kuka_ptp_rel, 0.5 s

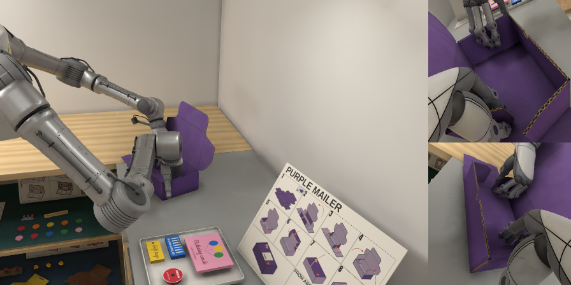R joints 28 38 -51 109 43 -61 4, 551 -110 50, -4 -6 -100, 56 83 -7, 102, tips 9 -8 134, 25 110 135, 7 110 136, -11 111 131. L joints 52 37 -70 82 88 -51 -35, 613 109 17, -13 7 -99, -17 98 9, 0, tips 17 -39 134, 25 -53 134, 6 -54 133, -11 -57 130. Torso joints 834. Base. Camera 5 -1250 817, 49 76 -43, 85 -52 3

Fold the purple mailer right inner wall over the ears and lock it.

R: PTP_REL {A1 4.79, A2 2.40, A3 -1.99, A4 -3.81, A5 12.61, A6 2.95, A7 -14.82}
R: GRIP(79.5)
R: SET_thumb({thumb_x 2.3, thumb_y 13.6, thumb_z 0.2})
R: SET_index({index_x 0.0, index_y -13.8, index_z 0.5})
R: SET_middle({middle_x -0.1, middle_y -8.7, middle_z 0.1})
R: SET_ring({ring_x 1.7, ring_y 4.5, ring_z -1.1})
